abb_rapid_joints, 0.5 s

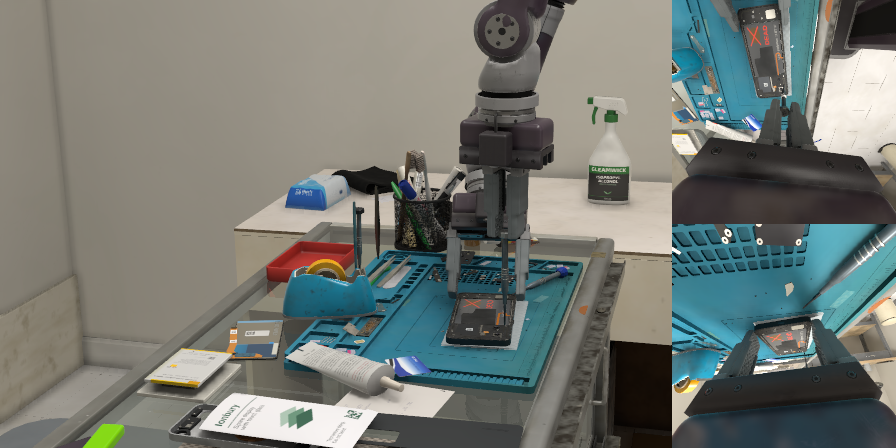R joints -20 43 57 61 76 37 -148, 402 74 25, -8 59 -80, -99 -14 0, 74. L joints 0 13 39 111 1 16 80, 356 190 142, 0 -1 -100, -99 15 0, 14. Torso joints 919. Base. Camera 121 1414 486, 33 -91 -26, -94 -33 -3
T_ROB_R: MoveAbsJ [-19.9,42.8,56.8,60.9,75.9,37.2,-147.8], vmax, fine, tool0;
T_ROB_R: g_MoveTo 74.4;
T_ROB_L: MoveAbsJ [0.4,13.4,39.0,111.3,1.0,16.1,79.9], vmax, fine, tool0;
T_ROB_L: g_MoveTo 13.7;
Set_torso [919.1];
Set_base [0.0,0.0,0.0];

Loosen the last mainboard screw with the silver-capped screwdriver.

T_ROB_R: MoveAbsJ [-19.9,42.7,56.9,60.9,75.9,37.3,-147.9], vmax, fine, tool0;
T_ROB_R: g_MoveTo 68.0;
T_ROB_L: MoveAbsJ [-1.0,13.1,39.3,110.7,0.6,16.6,17.6], vmax, fine, tool0;
T_ROB_L: g_MoveTo 0.0;
Set_base [0.0,0.1,0.0];
